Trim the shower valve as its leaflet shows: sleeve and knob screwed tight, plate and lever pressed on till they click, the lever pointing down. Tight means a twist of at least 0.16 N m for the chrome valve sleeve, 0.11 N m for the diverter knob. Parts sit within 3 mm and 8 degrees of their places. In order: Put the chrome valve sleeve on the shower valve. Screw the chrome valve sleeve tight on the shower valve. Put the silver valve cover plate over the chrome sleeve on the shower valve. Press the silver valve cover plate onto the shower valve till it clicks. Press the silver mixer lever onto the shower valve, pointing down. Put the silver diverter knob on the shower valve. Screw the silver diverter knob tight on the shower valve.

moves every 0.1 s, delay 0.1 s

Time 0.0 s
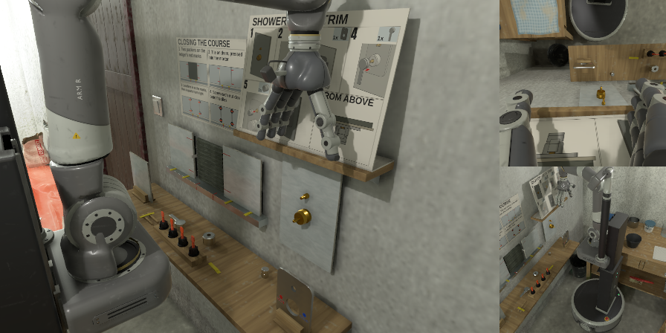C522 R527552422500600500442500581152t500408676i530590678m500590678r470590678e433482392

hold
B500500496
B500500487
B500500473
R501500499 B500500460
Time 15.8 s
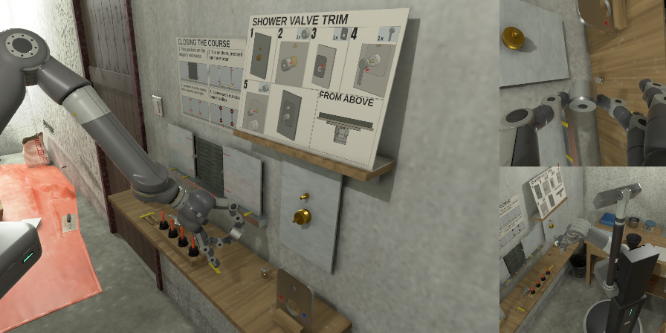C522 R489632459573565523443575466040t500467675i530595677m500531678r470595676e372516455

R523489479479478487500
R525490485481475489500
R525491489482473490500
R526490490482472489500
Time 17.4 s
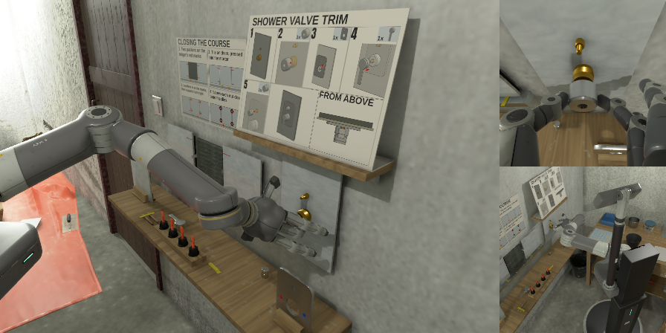C522 R528618448561550562565514425040t500467675i530595677m500531678r470595676e408558460

R500500500500501500500
R500500500
hold
hold
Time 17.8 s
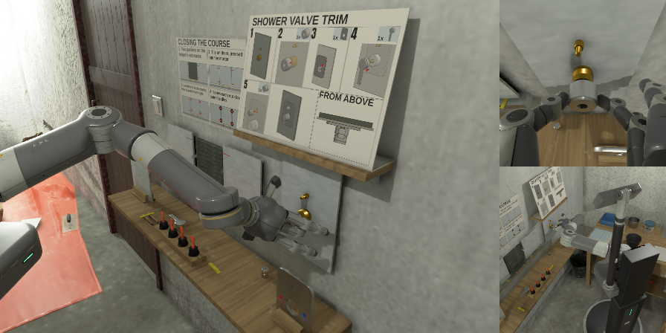C522 R528618449561550561564514425040t500467675i530595677m500531678r470595676e408558461

hold
R500500500500500499500
R500500501499501498500
R500501502499501498500
R502500503
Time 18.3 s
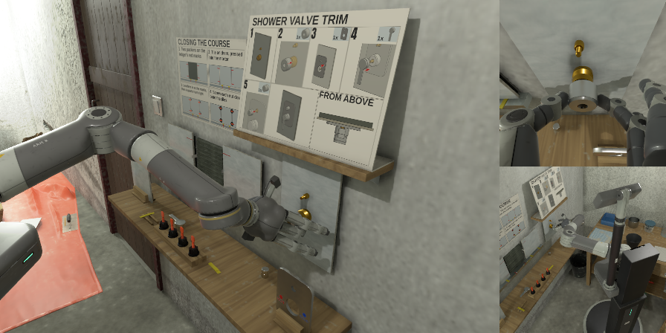C522 R529618449562549561564513424040t500467675i530595677m500531678r470595676e407559461

R504500503
R504500503
R504500503
R504500504
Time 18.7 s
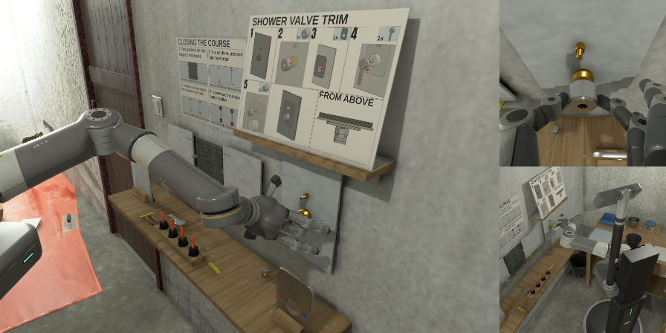C522 R530618450563549560564512424040t500467675i530595677m500531678r470595676e407560462

R504500503
R504499503
R504499503
R504499504
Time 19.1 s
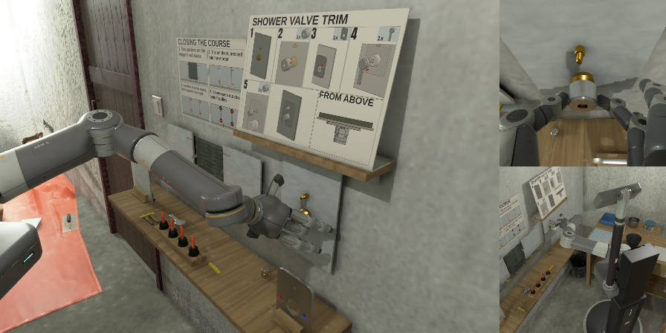C522 R532618452563549560564512424040t500467675i530595677m500531678r470595676e408561462

R504499503
R504500503
R504500503
R504499504
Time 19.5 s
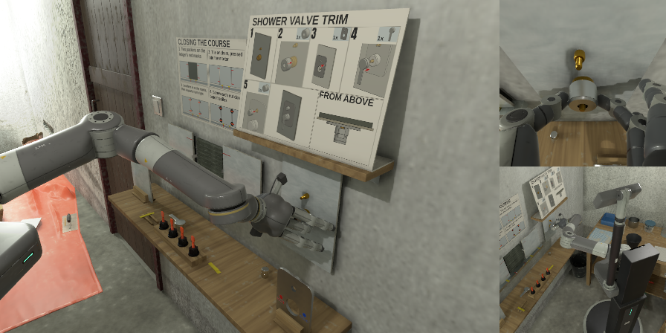C522 R534618453563549560564512424040t500467675i530595677m500531678r470595676e408561461

R503499503
R502499502
hold
hold
R502500500510500508500
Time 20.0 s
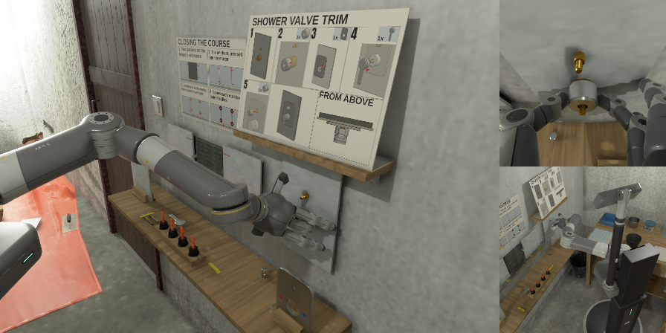C522 R535619454563549560564512424040t500467675i530595677m500531677r470595676e408562461

R501500498520500517500
R502500498523500520500
R502501498523500520500
R501501498524499520500
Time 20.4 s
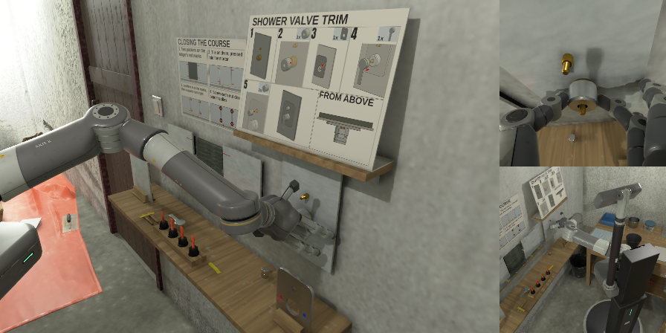C522 R535619454554545571558541430040t500467675i530595677m500531678r470595676e417554452

R501500499522499518500
R501500499514500511500
R500499500505500504500
hold
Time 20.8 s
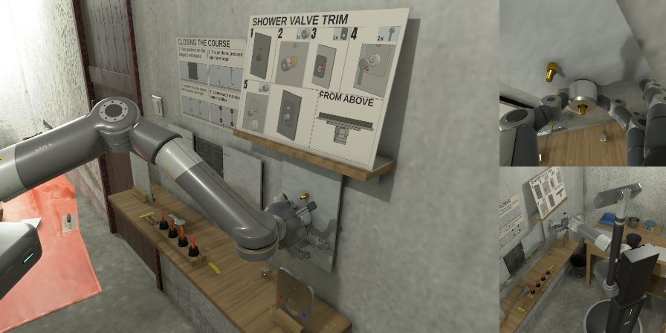C522 R535619454544534583544572447040t500467675i530595677m500531678r470595676e427549438

hold
Rt500511497m500483495
R500499500499500499500t500501500m500499500
R500499500498500498500t500498500m500501500
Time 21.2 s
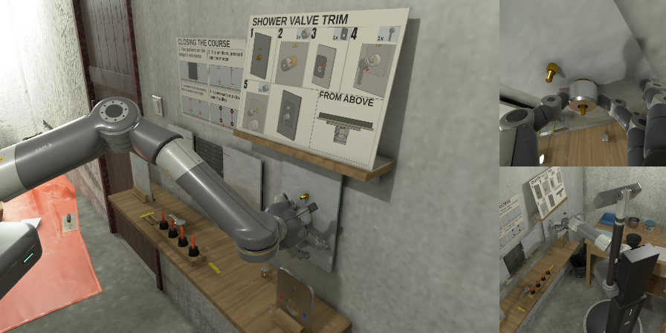C522 R535619454543535583544573447041t500467675i530595677m500531678r470595676e428549437

R500500500498500497500t500497500m500502500
R500501501499502492500t500496500m500502500
R499501501500504486500t500494500i500509496m500505500r500509496
R498502501500505484500t500494500i500517491r500516492
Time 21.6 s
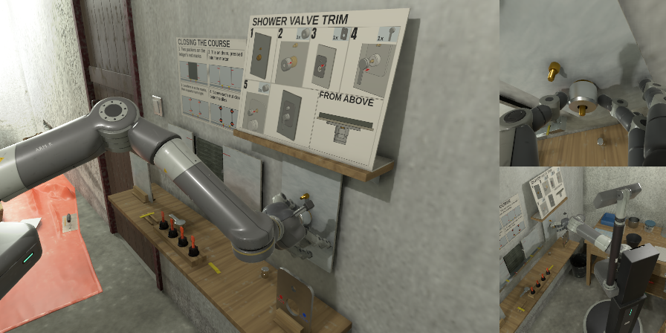C522 R535619454548532581549567444047t500464675i530595677m500534678r470595676e426549439

R498502500500507484500t500496500i500517490r500521488
R499502500501507484500i500513491r500519488e491509515
R499501500501507485500i500511492r500514490
R499502501501508486500i500512491r500508493
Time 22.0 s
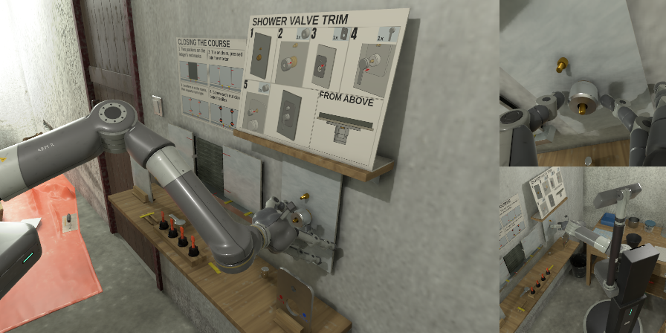C522 R535619454562518576559554439056t500460675i530614666m500538678r470618663e423552445

R499502501501509486500r500504496e490515516
R499502501500509486500i500505496r500502498e488523520
R499501501500508487500i500503497r500503497e486525521
R499501500498505490500r500503497e489523516
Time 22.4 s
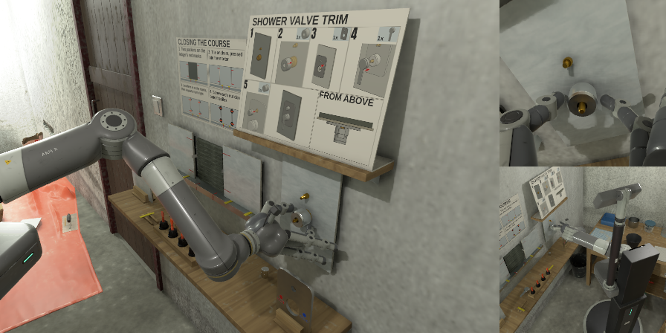C522 R535619454574504567561541432056t500459675i530623659m500538678r470620661e418558452

R500501500496502493500r500505496e492518511
R500500500495501494500r500503497e493515509
R500500501495500495500e494516508
R500499500497500497500r500505496
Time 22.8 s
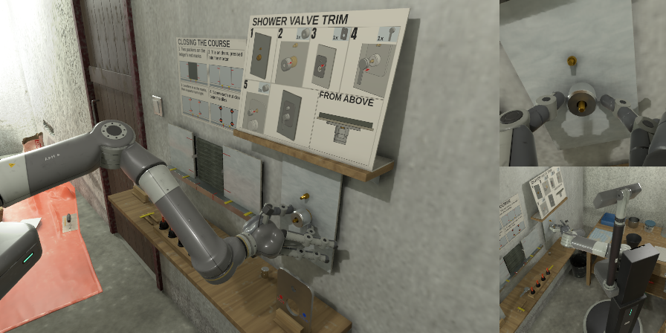C522 R535619454576500565562529427056t500459675i530625657m500538678r470620661e414567458

R500500500r500503497
hold
Rr500505496
Rt500504500m500496500
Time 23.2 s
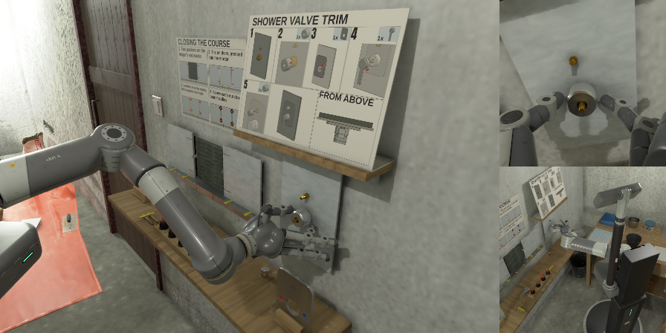C522 R535619454576500565563527427056t500459675i530625657m500538678r470618663e413569459

Rm500495500e498504502
Rt500504500e496508504
Rt500504500m500495500e496509504
R500500499501500501500t500504500m500495500r500502498e496510504
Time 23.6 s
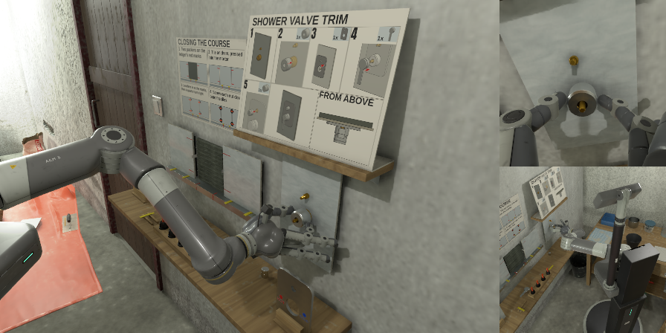C522 R535619454576500565563527427048t500463675i530625657m500534678r470623659e412571460

Rt500504500m500495500e497509503
R500500500501500501500m500495499e497508503
R500500500502500501500t500511497i500494505m500483495r500499501e498509502
R500500500506500504500t500519495i500493506m500472490r500496504e499504501
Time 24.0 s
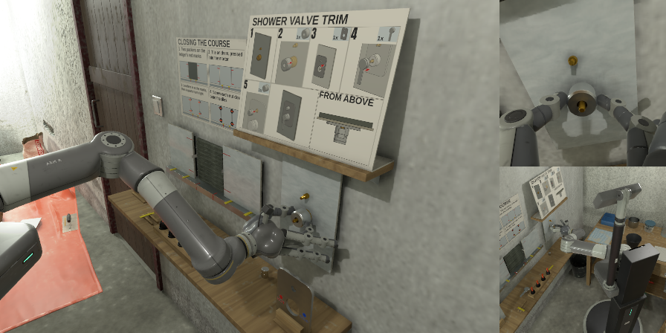C522 R535619454576501565562529427044t500465676i530625657m500532678r470622659e411575461

R500500500519500516500t500521493i500493506m500469488r500492506
R500500500533500528500t500522493i500492506m500468488r500491507
R500500499540500534500i500492506r500492506
R499500499540500535500i500492506r500492505
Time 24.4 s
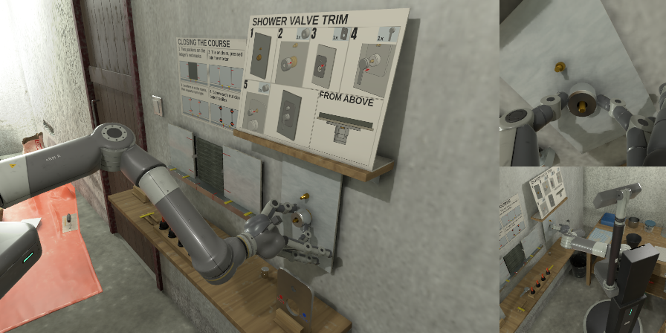C522 R535619454576500565547569445040t500467675i530615665m500530678r470614666e413569459

R499499500539500533500i500492505r500493504
R499499499537500532500i500492505r500494504
R500499499538499532500i500492505r500493504e516466467
R500499499539499533500i500492505m500467488r500493504
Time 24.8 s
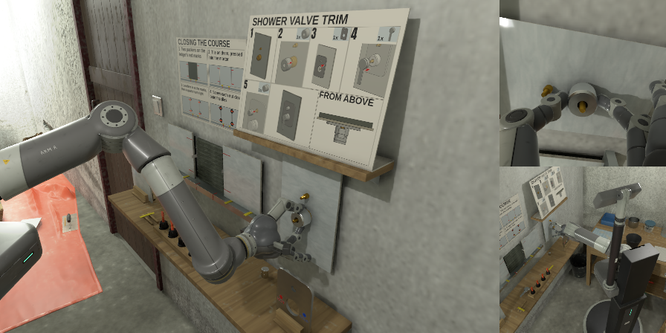C522 R535620454576500565501600499040t500467675i530606671m500530678r470606671e420553448

R500498499540499534500i500494503r500497502
R499498499540500535500i500497501r500497501
R500498499540500535500
R500498499540499534500t500520494i500497501r500499500
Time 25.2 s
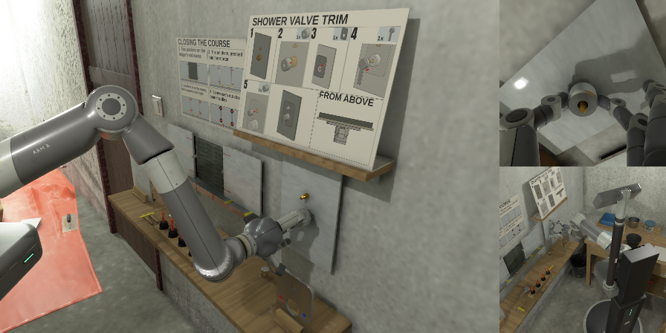C522 R535620454576500565453569555040t500467675i530599675m500531678r470600675e427541433

R500498499540499534500i500496502r500497501
R500498499540500534500
R500498499540500534500e508491472
R500498499540499534500r500497501
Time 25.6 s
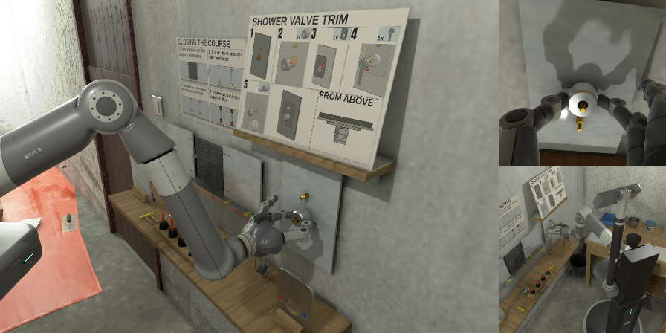C522 R535620454576500565435495576040t500467675i530596676m500531678r470597675e432535419

R500498498540499534500
R500498498540500534500
R501498498540500534500
R501498498541500534500
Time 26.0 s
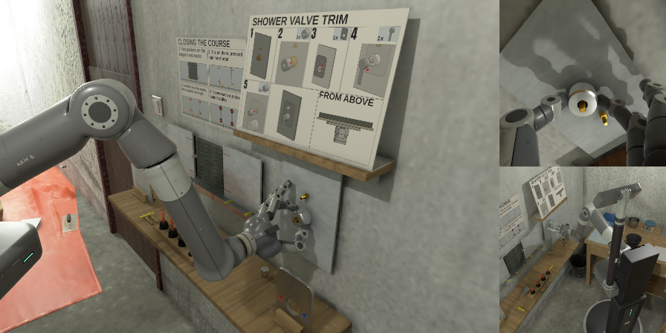C522 R535620455576500565458424549040t500467675i530595676m500530678r470594676e435533406

R501499498541500534500e505501471
R501499498540499534500
R501499498540499534500
R501500498541500534500
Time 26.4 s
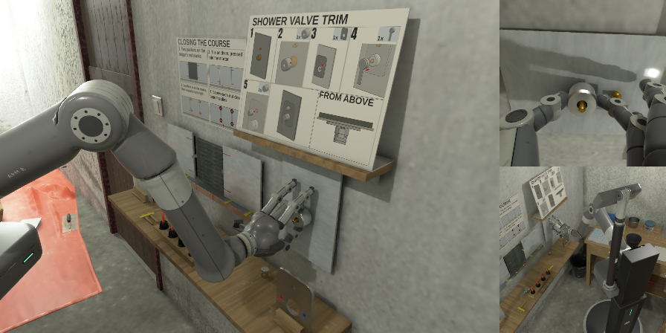C522 R535619455576500565508401491040t500466676i530595676m500530678r470594676e437533392

R501500498541500535500
R501500498541500535500e503508470
R500501498540500534500
R500501499540500534500
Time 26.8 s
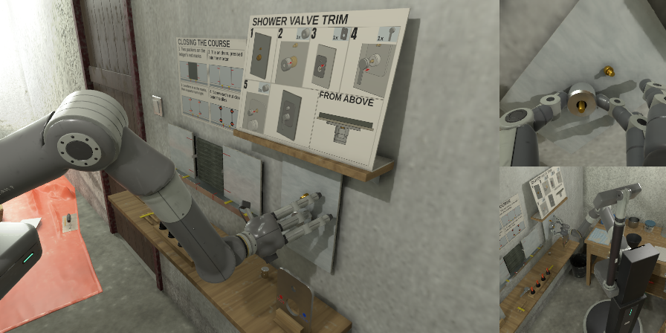C522 R535619454576500565553441438040t500466676i530595676m500529678r470594676e439536378

R500501499541500534500
R500501499540500533500e502517469
R500500499527499522500
R500500499510499508500
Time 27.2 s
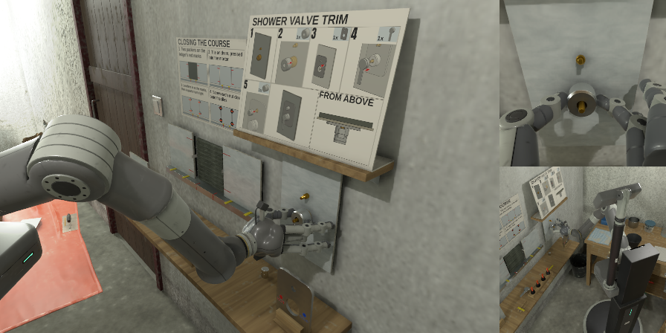C522 R535619454576500565564515425040t500466676i530595676m500529678r470594676e440542364

hold
hold
Rt500513496m500481494
R499500500499500499500t500502499m500496499
R499500500498500498500t500499500m500501500
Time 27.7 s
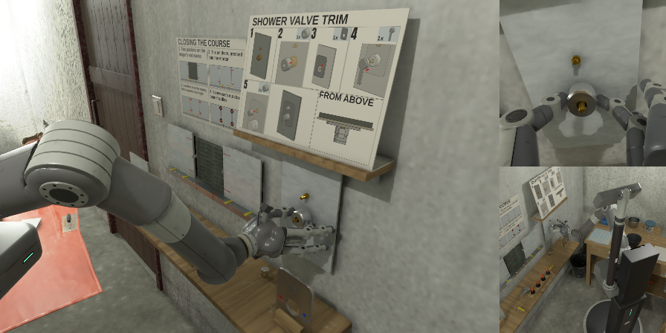C522 R535619454576500565564519426041t500466676i530595676m500530678r470594676e440543362

R499500500495500496500t500498500m500502500
R500500500481500484500t500497500m500503500
R500500500466500472500t500494500i500505497m500507500r500506497
R500501500460500466500t500493500i500517491m500507500r500518491
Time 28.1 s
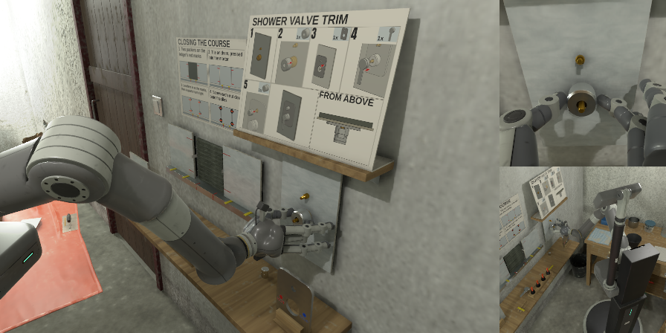C522 R535619454576500565565501424046t500463676i530595676m500532678r470594676e440542365

R500500500459500465500t500496500i500520488m500505500r500520489e498486535
R500500500459500466500t500499500i500516490r500519488
R500499501460501466500i500512491r500513490
R500500500460501466500i500510492r500510492
